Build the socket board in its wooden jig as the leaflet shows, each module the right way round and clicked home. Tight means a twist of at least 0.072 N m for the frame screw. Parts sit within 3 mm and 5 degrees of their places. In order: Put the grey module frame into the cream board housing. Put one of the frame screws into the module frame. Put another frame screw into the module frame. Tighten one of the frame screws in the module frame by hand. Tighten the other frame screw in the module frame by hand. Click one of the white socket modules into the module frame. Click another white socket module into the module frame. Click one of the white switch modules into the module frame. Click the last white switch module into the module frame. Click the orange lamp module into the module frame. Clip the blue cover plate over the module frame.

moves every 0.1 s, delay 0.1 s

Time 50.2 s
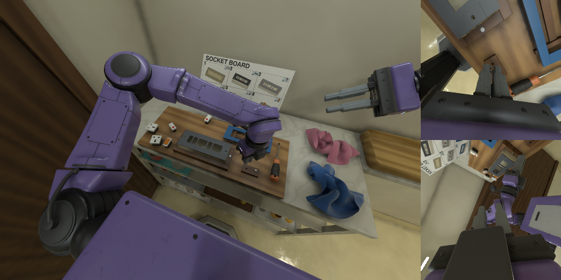C555 R571563319421556524519559422020e617532222 L530619314501600501589499545008e449545327 E522555

R482541493545459469500e506511502 L420490539500478500500
R482541493544456470500 L416497541500477501500
R484541492542454470500 L414500541499476501500
R484541491540451471500 L414501541499476501500
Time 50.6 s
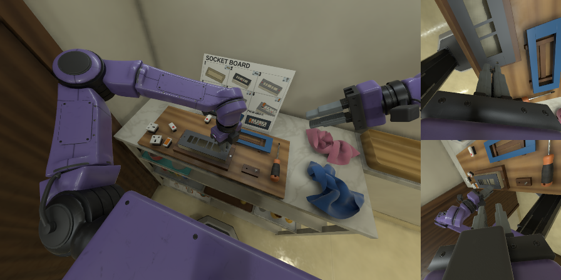C555 R567574317430569521560572465020e619534222 L509617324501600501578499562008e430545326 E522555

R484540491538449471500 L415501540500476501500
R483540492535447472500 L417503539500476501500
R484540492533446473500 L422506537500478501500
R484540492531444474500e500508518 L438512529500482501500
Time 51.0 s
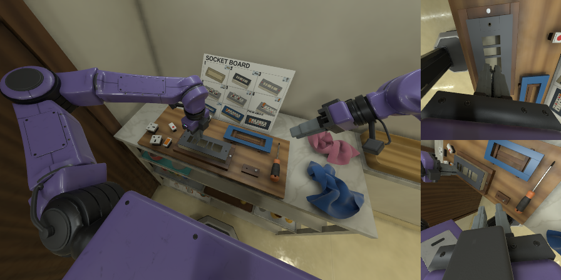C555 R562586314443581517581551530020e620536225 L484617337501600501561499579008e405549318 E522555

R485540492529443475500e500509519 L456517521500487501500
R485540492526441475500e499509522 L475516511
R485540492523440476500
R485540492521438477500
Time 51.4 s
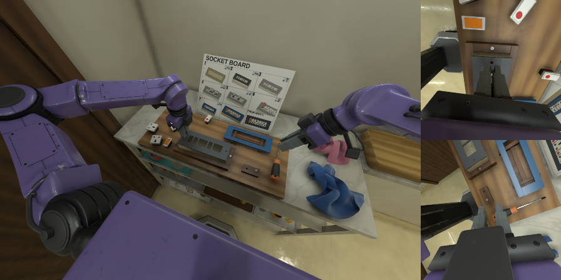C555 R557600312460591512548510587020e619540233 L470622344501600500549499587008e393556310 E522555

R484539491518437478500
R484539491515436479500e491509531
R484538491513436479500e489511533
R485539491510435480500
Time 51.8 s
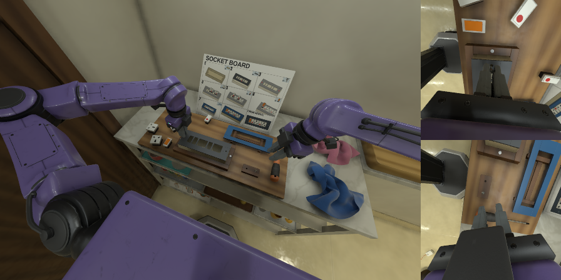C555 R552611310474596507491490599020e618541239 L470622344500600501549499587008e393556310 E522555

R485538492507435481500
R485537492504436483500
R486535493502440484500e482515535
R488527494500452488500
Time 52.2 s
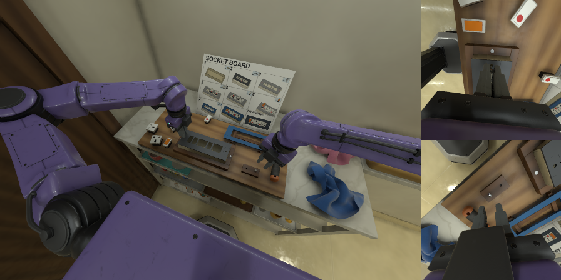C555 R548622307491600502429492570020e613544250 L470622344500600501549499587008e393556310 E522555

R492519495500466492500
R496510497500481496500
R498505498500491498500
hold
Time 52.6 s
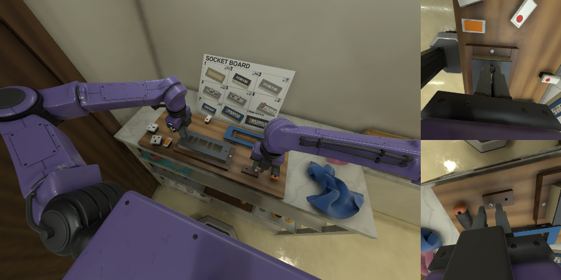C555 R545629306499600500408499540020e610548257 L470622344501600501549499587008e393556310 E522555

L500500500
hold
hold
R501502500
R501505501
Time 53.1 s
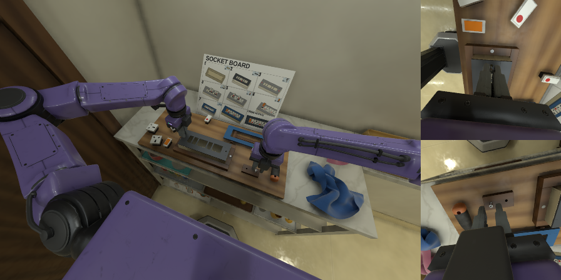C555 R545629306500600500408500538020e609548258 L470622344501600501549499587008e393556310 E522555

R501512501
R500517501
R500517500
R500513500
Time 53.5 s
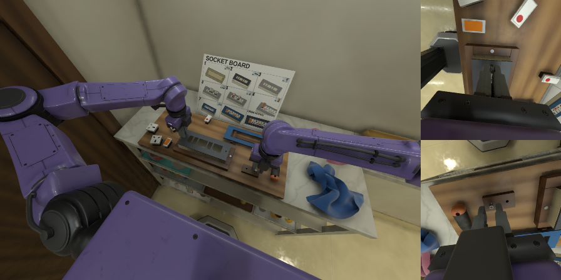C555 R545632306500600500408500538020e609550259 L470622344501600501549499587008e393556310 E522555

R500508500
hold
hold
hold
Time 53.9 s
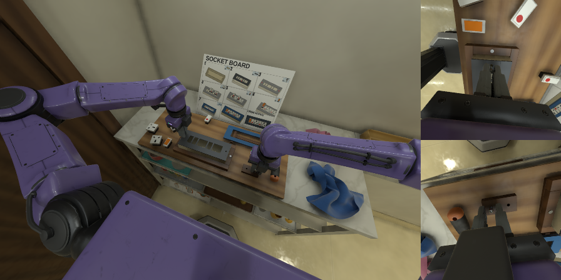C555 R545635306500600500408500538020e609551259 L470622344501600501549499587008e393556310 E522555

R500500500500500500480
hold
hold
hold
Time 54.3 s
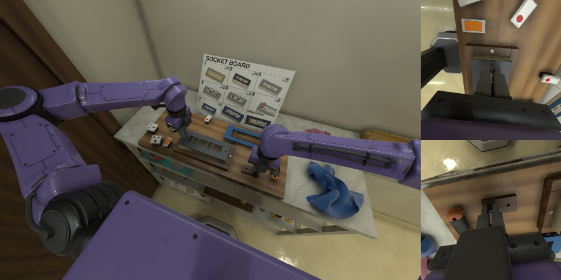C555 R545635306500600500408500538008e609551259 L470622344501600501549499587008e393556310 E522555

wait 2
R500489500
R499478501500498500500e501492495
R493463504500489500500e497488497
R486456508500477500500e492488502
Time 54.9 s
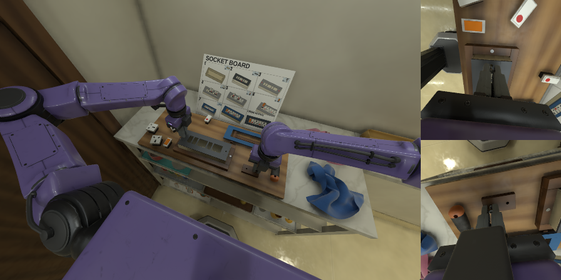C555 R545632306500600500407500538008e609550259 L470622344500600501549499587008e393556310 E522555

R475463514500461500500e484496514
R467477520500448500500e479507524
R461490524499439500500e473518532
R459497526500435500500e470524534
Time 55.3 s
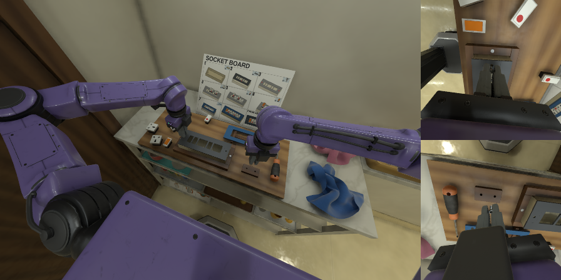C555 R538621311500600500400500499008e606548262 L470622344500600501549499587008e393556310 E522555

R458499526500434501500e469527532
R458500525501433501500e467527530
R459501525501434501500e466529528
R461502523501438501500e467528524
